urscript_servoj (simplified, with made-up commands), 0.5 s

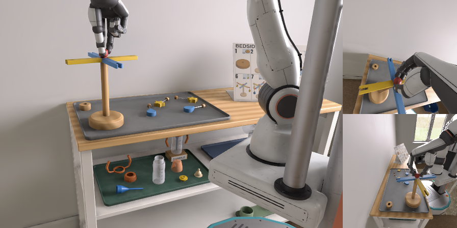R joints -41 15 75 -74 109 58, 610 268 280, 2 1 -100, 63 -77 1, 22, tips 18 44 177, 34 86 178, 9 87 177, -15 61 79, -31 60 72. Torso joints 325. Camera -208 819 431, 62 -69 -36, -73 -68 4
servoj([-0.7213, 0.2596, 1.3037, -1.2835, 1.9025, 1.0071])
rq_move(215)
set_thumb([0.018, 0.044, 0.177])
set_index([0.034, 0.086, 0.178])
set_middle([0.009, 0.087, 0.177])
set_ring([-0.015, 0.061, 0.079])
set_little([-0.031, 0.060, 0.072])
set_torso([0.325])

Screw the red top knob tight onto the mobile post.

servoj([-0.7207, 0.3308, 1.2113, -1.3584, 2.0676, 1.0027])
rq_move(201)
set_thumb([0.018, 0.040, 0.177])
set_index([0.034, 0.090, 0.178])
set_middle([0.009, 0.091, 0.177])
set_ring([-0.015, 0.062, 0.079])
set_little([-0.031, 0.059, 0.072])
